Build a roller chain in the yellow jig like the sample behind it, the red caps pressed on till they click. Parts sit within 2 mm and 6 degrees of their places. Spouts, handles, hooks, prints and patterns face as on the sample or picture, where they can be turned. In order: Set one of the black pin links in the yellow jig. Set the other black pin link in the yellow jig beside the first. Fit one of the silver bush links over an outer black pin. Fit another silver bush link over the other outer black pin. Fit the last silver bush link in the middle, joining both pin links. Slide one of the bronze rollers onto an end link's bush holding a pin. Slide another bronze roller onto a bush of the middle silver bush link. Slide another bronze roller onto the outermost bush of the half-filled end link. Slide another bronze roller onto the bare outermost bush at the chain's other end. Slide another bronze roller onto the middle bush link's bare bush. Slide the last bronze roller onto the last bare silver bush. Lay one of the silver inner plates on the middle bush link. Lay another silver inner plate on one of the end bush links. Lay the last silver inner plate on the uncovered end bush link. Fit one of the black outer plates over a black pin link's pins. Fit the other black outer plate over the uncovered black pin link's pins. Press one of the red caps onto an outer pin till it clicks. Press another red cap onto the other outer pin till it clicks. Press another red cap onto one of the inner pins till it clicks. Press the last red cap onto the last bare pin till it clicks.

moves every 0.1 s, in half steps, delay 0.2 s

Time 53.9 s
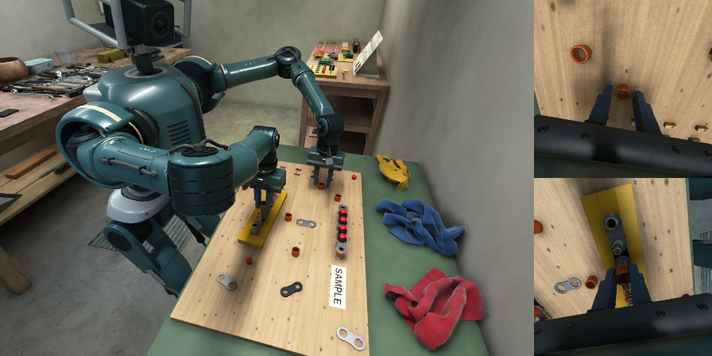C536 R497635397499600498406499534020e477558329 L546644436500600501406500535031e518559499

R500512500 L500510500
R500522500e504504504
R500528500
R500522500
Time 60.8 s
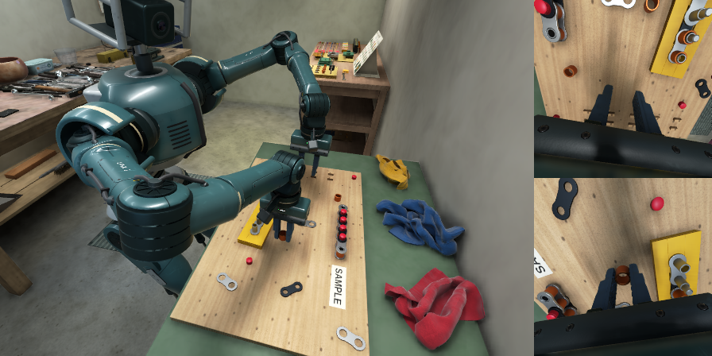C536 R506634374500600499406500534020e464559314 L536622428499600501406499535031e515546497

R449492529e500492502 L549502511
R463504522e504498504 L532514506498498498500
R477514515500498500500 L514522503
R486516509 L504522502
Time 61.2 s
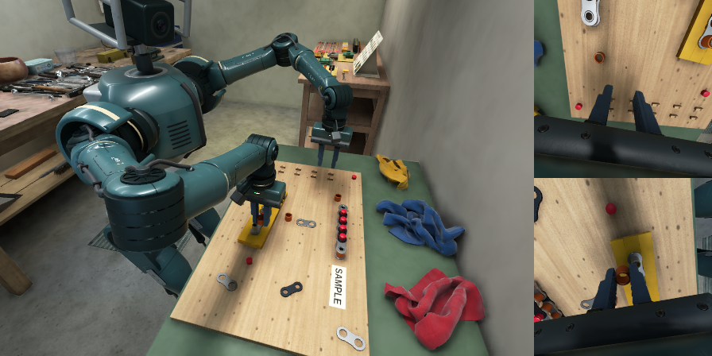C536 R493630381500600499406500535020e464557314 L548620431499600501406499535031e516549496

R494516504 L500518500
R500512500 L500512500
hold
R500502500 L500502500
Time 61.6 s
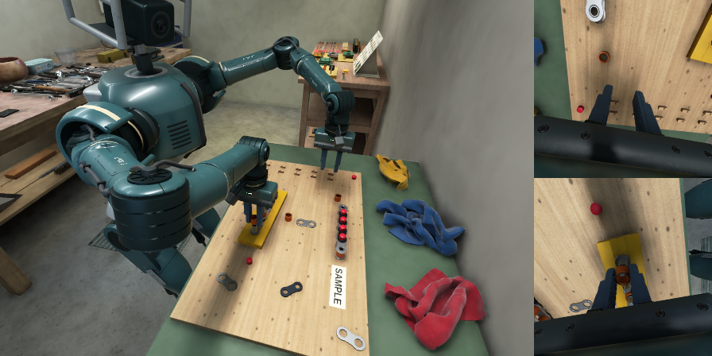C536 R491634382500600499406500534020e465558315 L549624431500600500406500534031e516551497

hold
hold
hold
R500502500500500502500
hold
